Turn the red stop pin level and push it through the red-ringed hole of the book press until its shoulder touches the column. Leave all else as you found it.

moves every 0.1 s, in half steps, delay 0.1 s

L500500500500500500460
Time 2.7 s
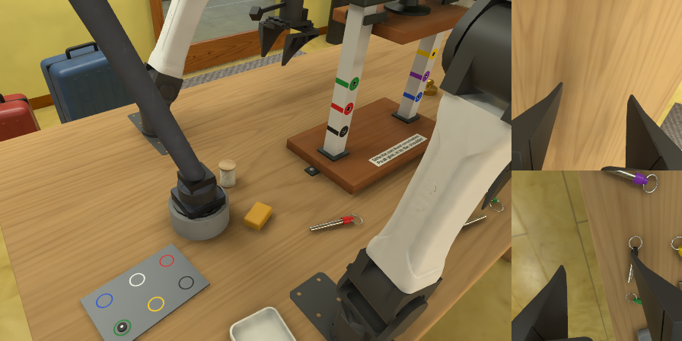C540 R595590331498600499439500580075 L516591474498600498440500580075

L491500492502500499460
L478500480502502499470
L457502462506504500500
L442504439510506499500
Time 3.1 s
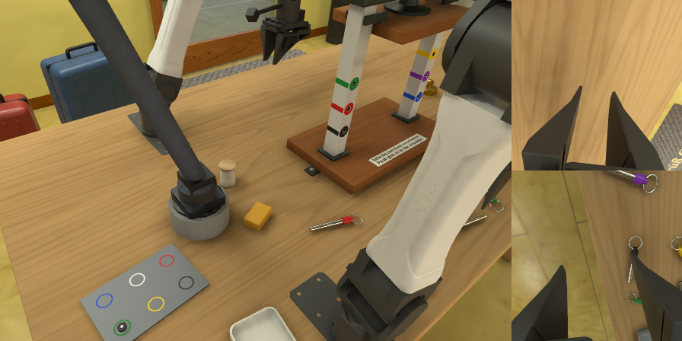C540 R595590331498600499439500580075 L512592470498600500440499580033

L431504414514508497500
L427506396518510496500
L435508383520512496500
L450508376521512493500
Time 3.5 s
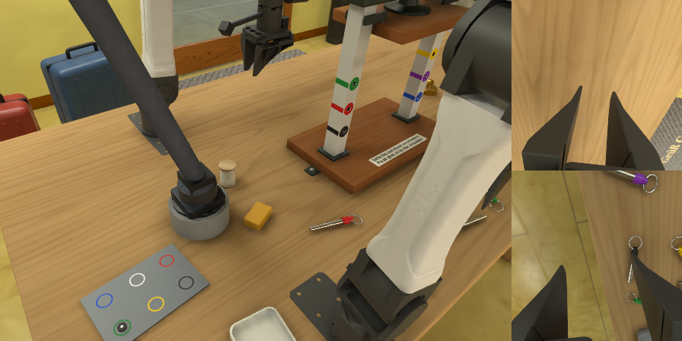C540 R595590331498600499439500580075 L499592450501599511446492584033

L474506372522512490500
L496506368521512487500
L521508368520514483500
L542508374516514480500
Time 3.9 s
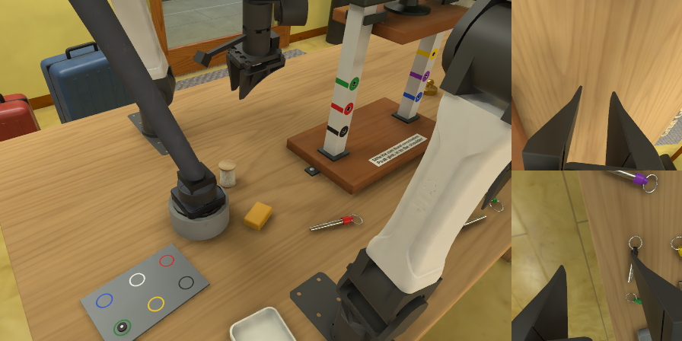C540 R595590331498600499439500580075 L498593423511597523452484586033

L555508376514514480500
L565506381512514479500
L579506378509514478500
L586508378507514477500
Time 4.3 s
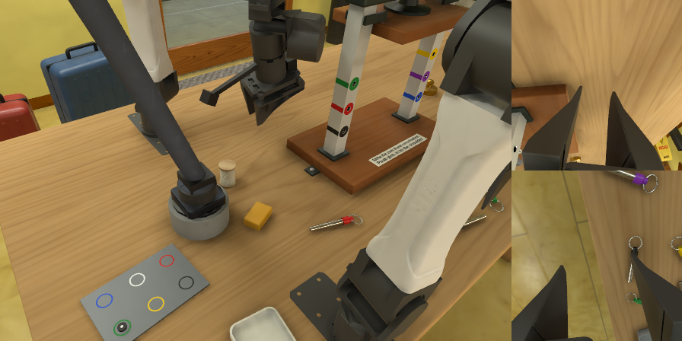C540 R595590331498600499439500580075 L511594399527591530457484589033

L593512382504514475500
L597518387501514472500
L598522389499514471500
L596524383494514470500
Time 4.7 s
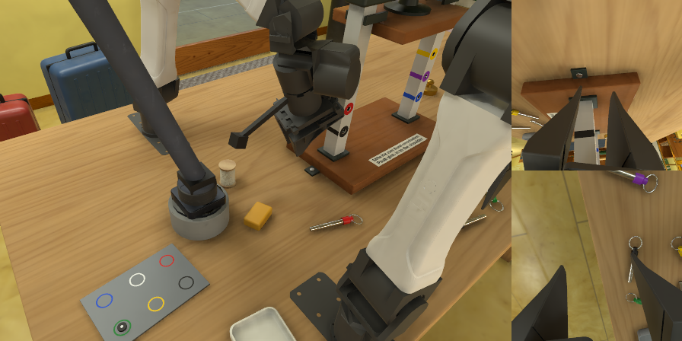C540 R595590331498600499439500580075 L530597377546584528463490592033

L582528388493514473500
L565532398493512479500
L543530422496508487500
L526524447497504492500
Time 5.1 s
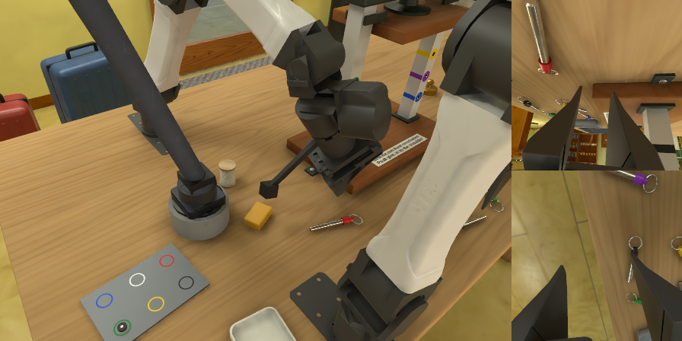C540 R595590331498600499439500580075 L544603358560577520469499595033

L510514473
L504508488
hold
L501502497
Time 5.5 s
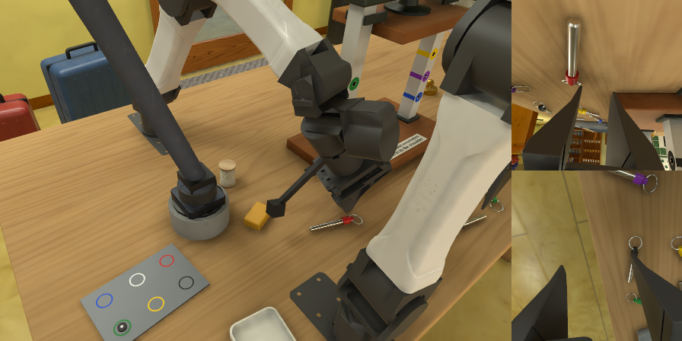C540 R595590331498600499439500580075 L545604355561576519470500595033

hold
L501496497499500498500
L501490497501502496500
L502486489499502492500
L504484473497502491500
L506492466496504489500
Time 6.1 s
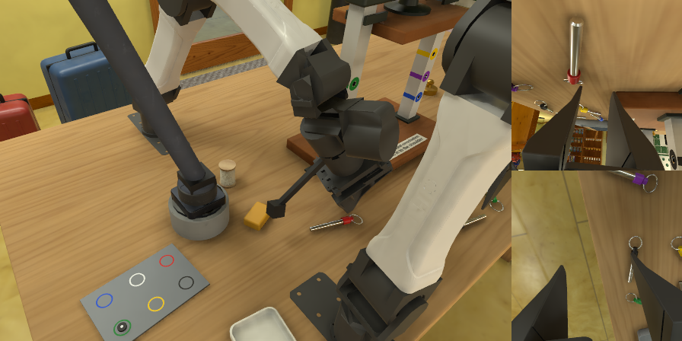C540 R595590331498600499439500580075 L545603353564575519471501596033

L506504468497504491500
L503520478499502492500
L500530487
L498528494
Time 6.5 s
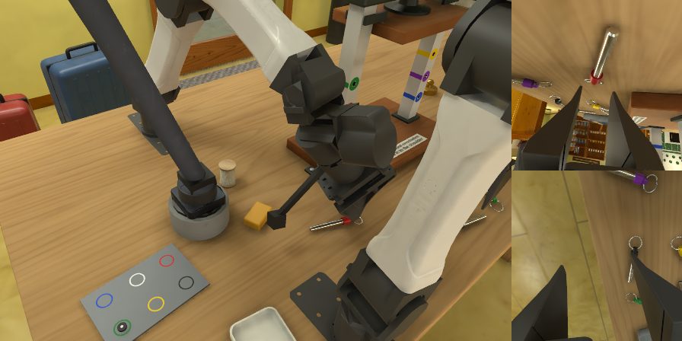C540 R595590331498600499439500580075 L546604348569571516473504596033

L499516498501500502500
hold
hold
L497504499
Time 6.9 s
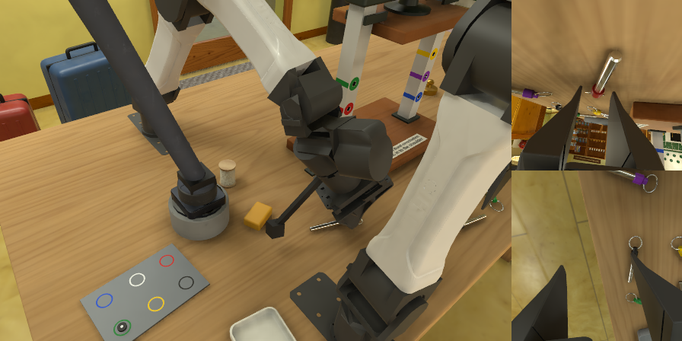C540 R595590331498600499439500580075 L546606348568571516473504596033

L494508500
L489512499501498502467
L492510501
L492508503501500504500
hold
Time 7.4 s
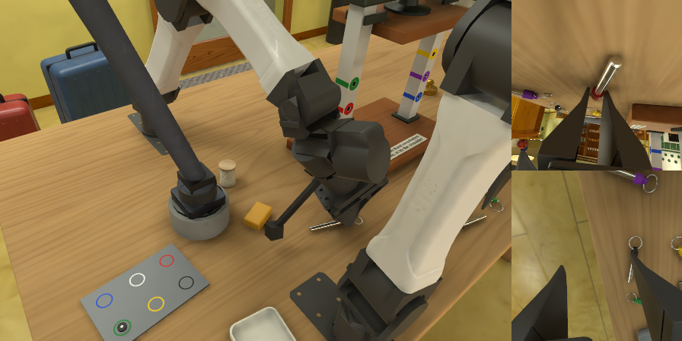C540 R595590331498600499439500580075 L546607347568571517472505596012

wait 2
L494498502503504503500
L495486504507508502500
L497468505512518498500
L504450505516528492500
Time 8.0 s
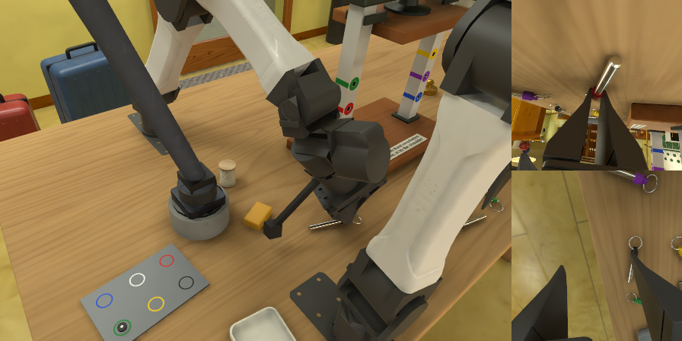C540 R595590331498600499439500580075 L545606348568571517476501597012

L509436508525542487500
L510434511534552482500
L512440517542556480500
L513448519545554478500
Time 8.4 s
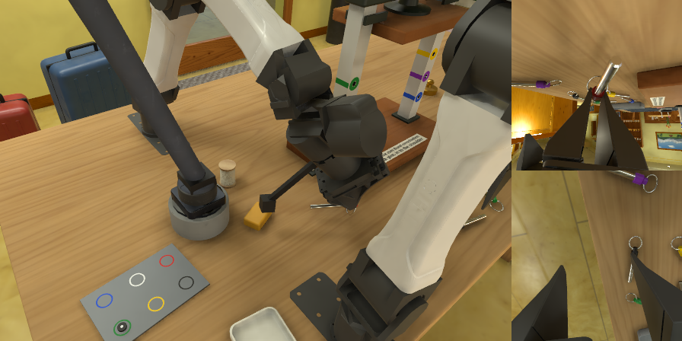C540 R595590331498600499439500580075 L546595350577563508504482598012

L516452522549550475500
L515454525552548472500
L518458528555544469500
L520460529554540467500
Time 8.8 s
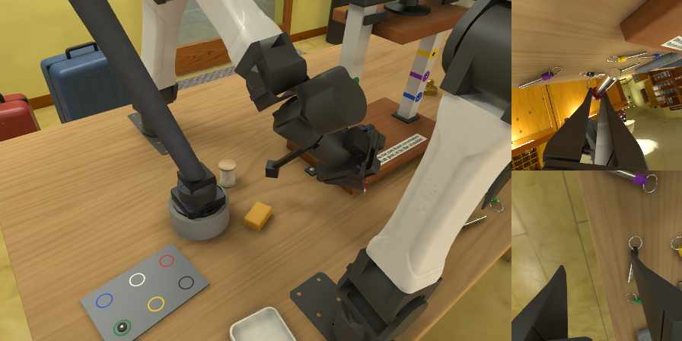C540 R595590331498600499439500580075 L549588355587548499530447579012

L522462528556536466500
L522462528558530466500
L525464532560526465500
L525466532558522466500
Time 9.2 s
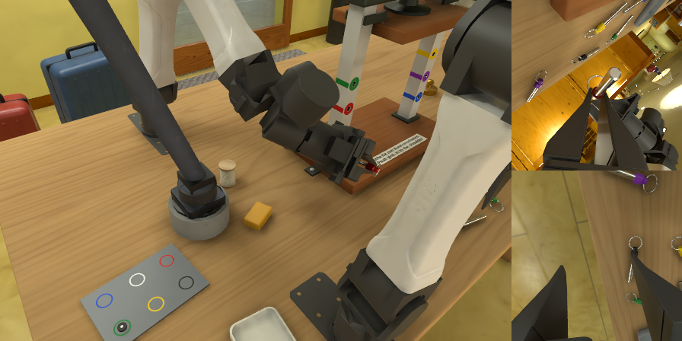C540 R595590331498600499439500580075 L553582361595530493529415543012

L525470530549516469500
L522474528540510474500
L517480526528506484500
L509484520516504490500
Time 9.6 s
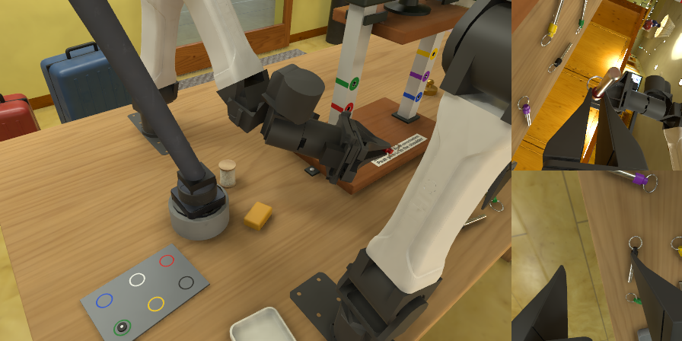C540 R595590331498600499439500580075 L558576367599513491514402511012

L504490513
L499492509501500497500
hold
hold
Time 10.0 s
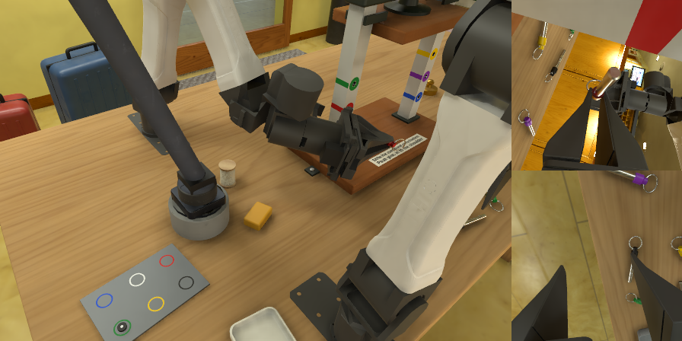C540 R595590331498600499439500580075 L558575369599512490513401506012

hold
L498482511492500494500
L497476522485500488500
L494474527483500487500
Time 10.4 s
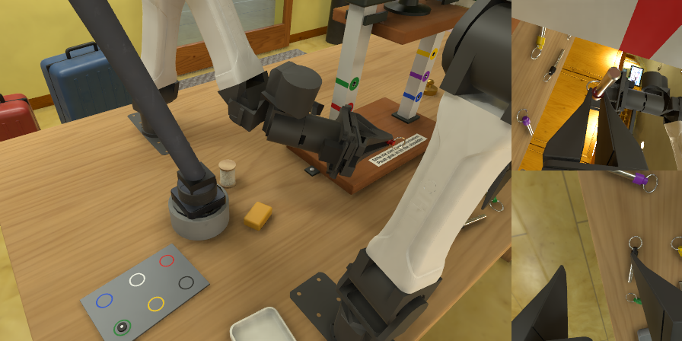C540 R595590331498600499439500580075 L558574371599509490510401510012

L496476525485500486500
L494480521489500491500
L492488515
L493492511
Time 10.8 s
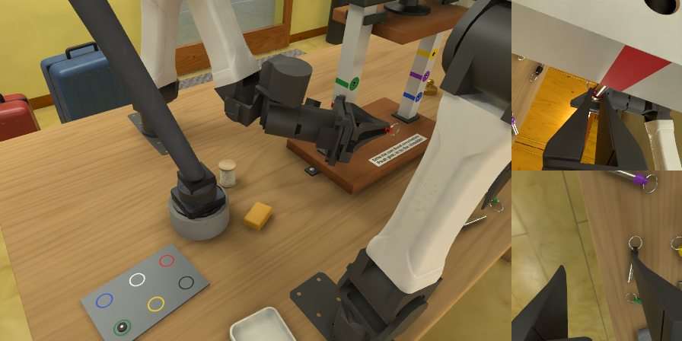C540 R595590331498600499439500580075 L557572375599503490505401516012

L494492508
hold
hold
L501492502
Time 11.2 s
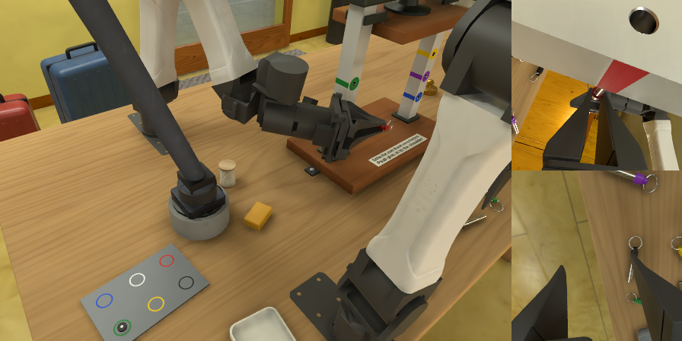C540 R595590331498600499439500580075 L556572376599504490505401516012

hold
hold
L499494504
L498496507499502498500
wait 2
L501492502499500496500
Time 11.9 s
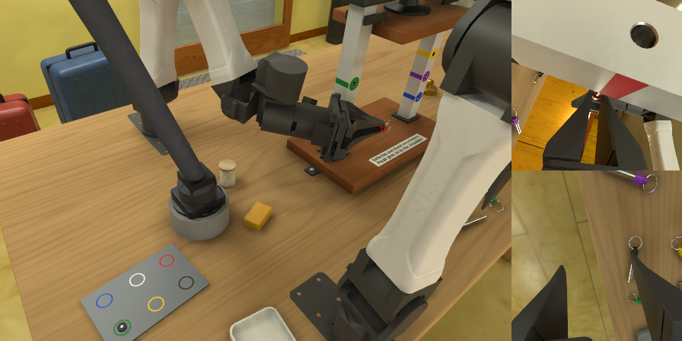C540 R595590331498600499439500580075 L556572376599504489506401515012

hold
hold
L499494504499498498500
L499496509499496498500
L498496513
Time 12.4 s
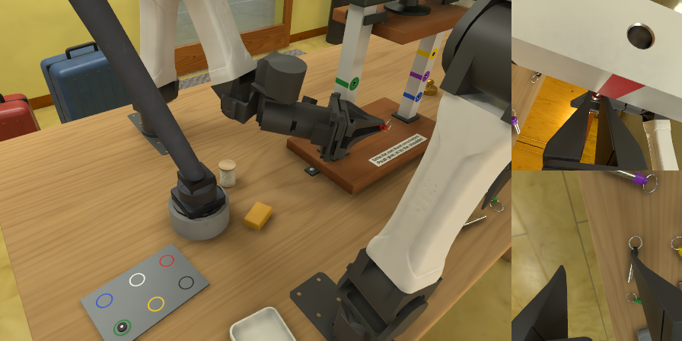C540 R595590331498600499439500580075 L556572377599503489505401515012

L498496513499496498500
L498494513
L497494516499494498500
L496494520
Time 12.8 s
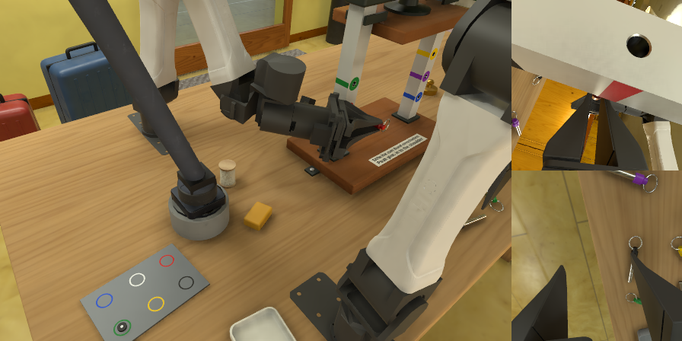C540 R595590331498600499439500580075 L555573378599504490505401515012

L498496526499490498500
L497496528
L496496531502490499500
L498496530502490499500
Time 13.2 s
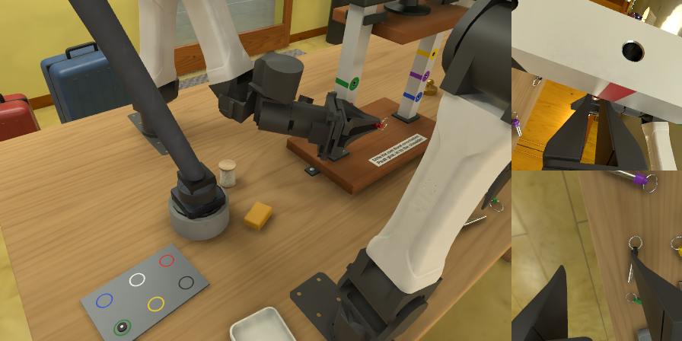C540 R595590331498600499439500580075 L554573380600504492505401515012

hold
hold
L494494534
L488494544
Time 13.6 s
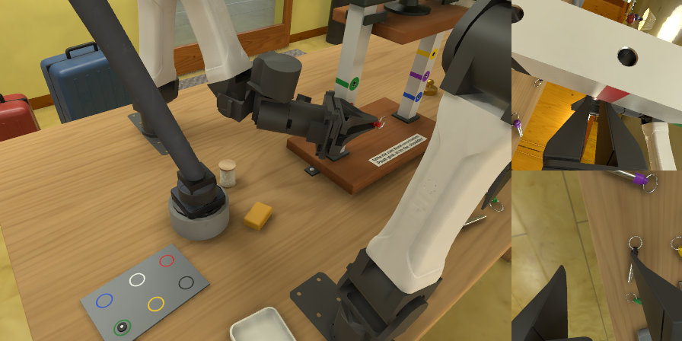C540 R595590331498600499439500580075 L554573380600504492505401515012

L482496548
L483494544
L488494534499492498500
L489492525499496496500
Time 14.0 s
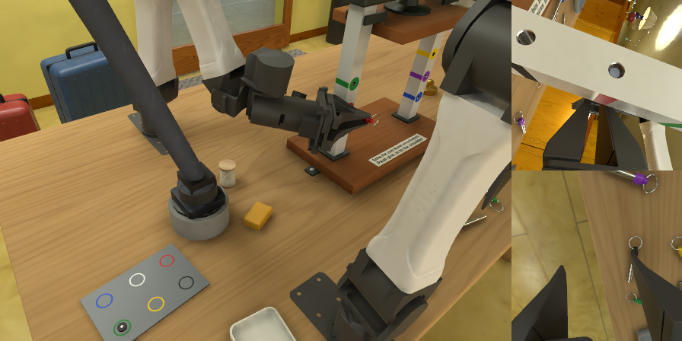C540 R595590331498600499439500580075 L551573384599504490505401515012

L493492517
hold
hold
hold
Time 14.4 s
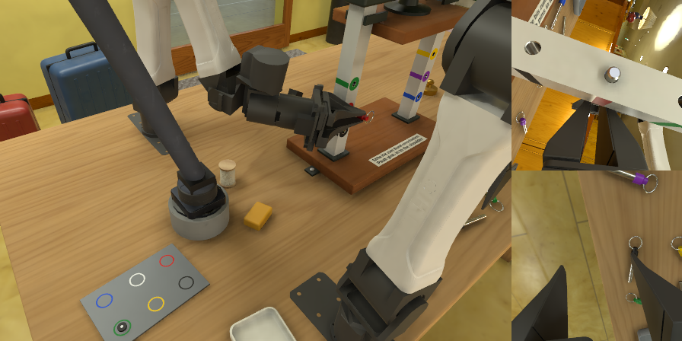C540 R595590331498600499439500580075 L550573385599504490505401515012

L500492506499498498530
L500492500499500496500
L500492500499502496500
L503494501497500499500
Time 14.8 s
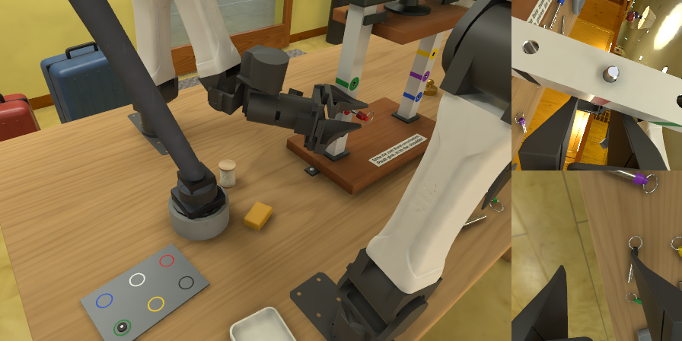C540 R595590331498600499439500580075 L550572385599502489504401515042

L506502492501496502500
L514504485501490502500
L521502476503476503500
L523504469504462505500
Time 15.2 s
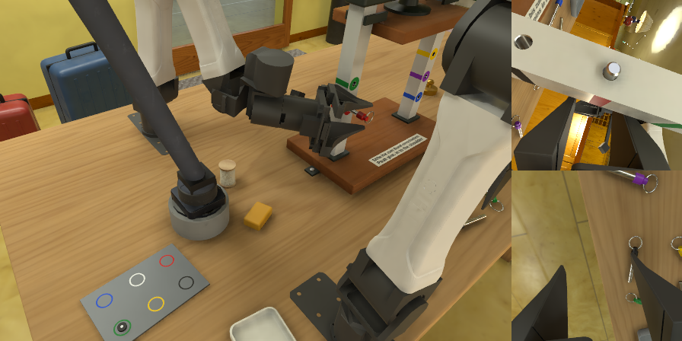C540 R595590331498600499439500580075 L552572382600504497504401515042

L522504465506450504500
L517506469508446506500
L513506477508452506500
L509504482507464502460
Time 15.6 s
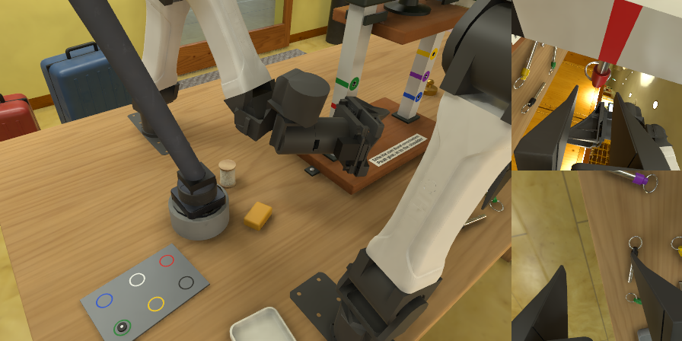C540 R595590331498600499440500580075 L557573376595507530504401513042

L503502491504480501460
L503500495503492501465
hold
L499496496
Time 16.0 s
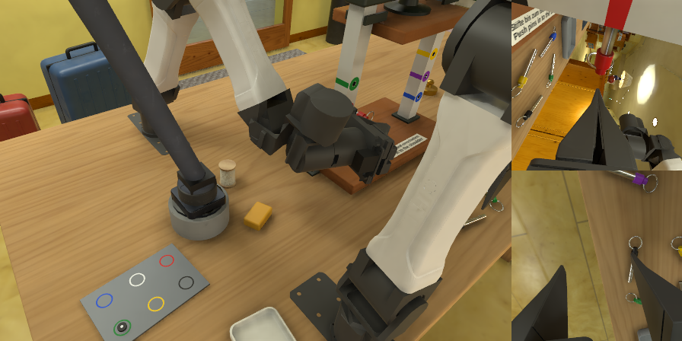C540 R595590331498600499439500580075 L557574376592507539503401511000

L494498506
L489500516
L483500518
L485496518
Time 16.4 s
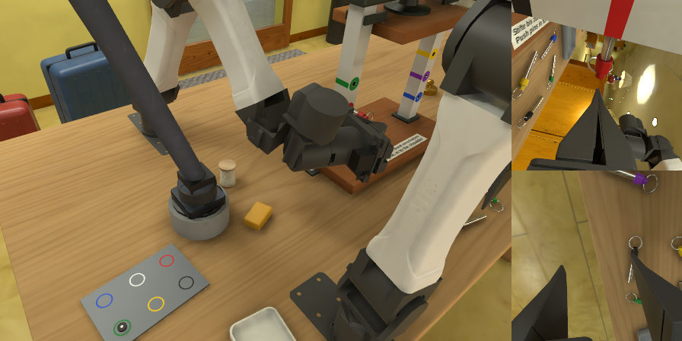C540 R595590331498600499440500580075 L555574378592507539504401510000

L491494511
hold
hold
hold
L495500510500502500500
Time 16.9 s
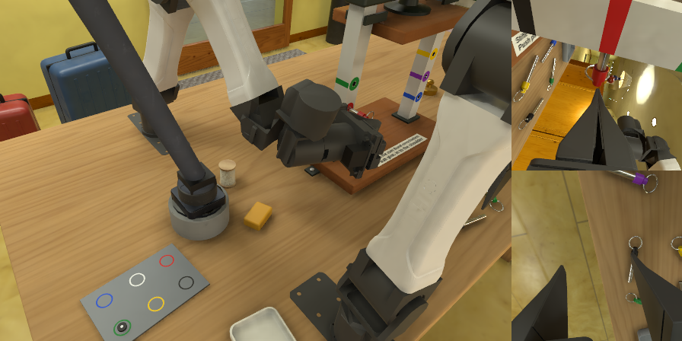C540 R595590331498600499439500580075 L554574379592507539503401511000

L487504517
L484504522500500500500
L486500526500498500500
L484498527502496499500
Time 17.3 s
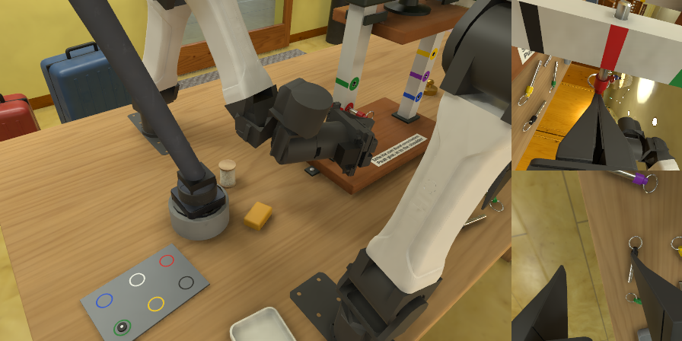C540 R595590331498600499439500580075 L551575383592507539504401511000

L484498527502496499500
L486498526
L485496524
L487496523500494500500
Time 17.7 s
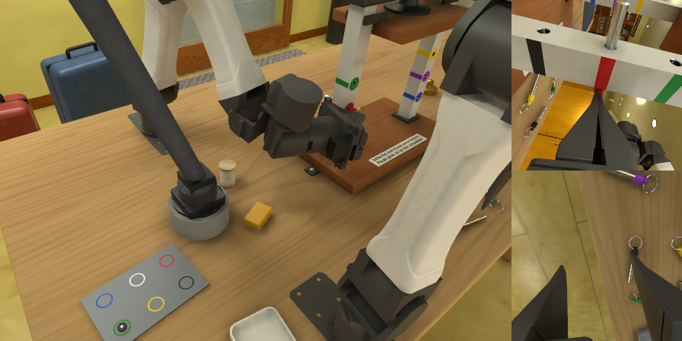C540 R595590331498600499439500580075 L549575386592507539504401510000

L486498528502488499500
L485496530
hold
hold
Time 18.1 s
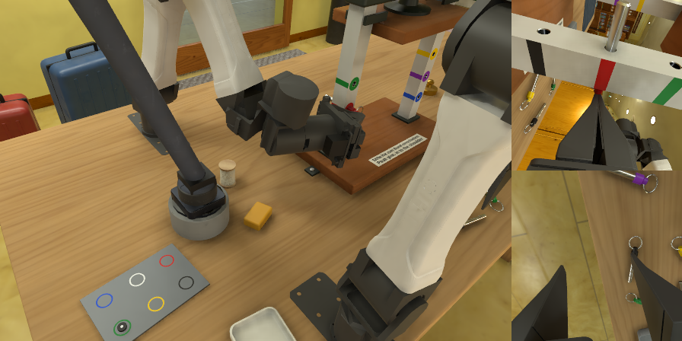C540 R595590331498600499439500580075 L549575386593508537504401511000

L490496520504486501500
L496496508504488501540
L507492483502492499540
L516490454499496498537
